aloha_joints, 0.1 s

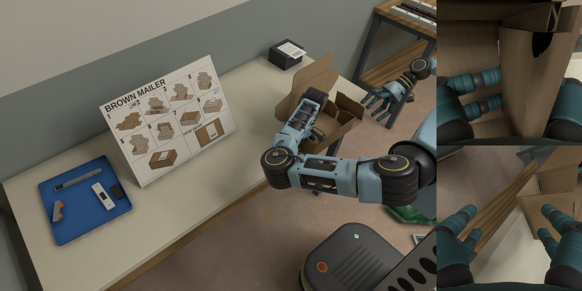R joints 33 96 -61 120 139 -42 -74, 368 -246 824, 17 75 -64, 37 55 74, 81, tips 19 -49 131, 19 48 131, -19 49 131, -19 -48 131. L joints 66 31 -79 104 66 -104 -19, 426 118 796, 0 20 -98, -1 98 20, 3, tips 19 6 108, 19 -13 107, -19 -13 107, -19 7 107. Torso joints 611. Base. Camera -35 801 1720, 53 -38 -75, -60 -80 -2
[1.151, 0.540, -1.371, 1.823, 1.152, -1.822, -0.339, 0.03, 0.019, 0.006, 0.108, 0.019, -0.013, 0.107, -0.019, -0.013, 0.107, -0.019, 0.007, 0.107, 0.569, 1.678, -1.072, 2.096, 2.425, -0.733, -1.293, 0.72, 0.019, -0.049, 0.131, 0.019, 0.048, 0.131, -0.019, 0.049, 0.131, -0.019, -0.048, 0.131, 0.611, 0.000, 0.000, 0.000]

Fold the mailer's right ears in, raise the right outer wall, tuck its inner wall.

[1.150, 0.536, -1.375, 1.818, 1.149, -1.820, -0.339, 0.00, 0.019, -0.001, 0.101, 0.019, -0.003, 0.100, -0.019, -0.003, 0.101, -0.019, -0.006, 0.095, 0.535, 1.596, -1.169, 1.952, 2.603, -0.794, -1.749, 0.73, 0.019, -0.048, 0.131, 0.019, 0.049, 0.131, -0.019, 0.049, 0.131, -0.019, -0.048, 0.131, 0.611, 0.000, 0.000, 0.000]
